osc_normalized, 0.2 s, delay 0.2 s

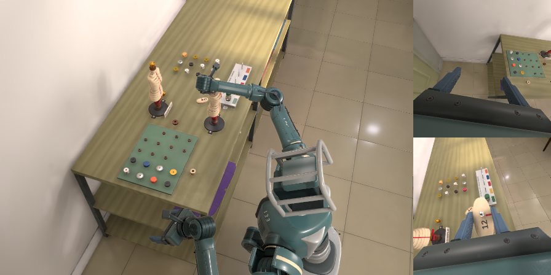R 519 -536 290, 0 -73 -68, -100 0 0, 39. L 433 258 397, 72 -13 -68, -17 -98 0, 91. Base. Camera 103 756 1585, 21 -59 -78, -94 -33 0

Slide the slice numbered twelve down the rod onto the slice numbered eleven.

[0.001, 0.001, -0.038, 0.000, 0.000, 0.000, 0.46, 0.000, 0.000, 0.000, 0.000, 0.000, 0.000, -0.66, 0.000, 0.000, 0.000]
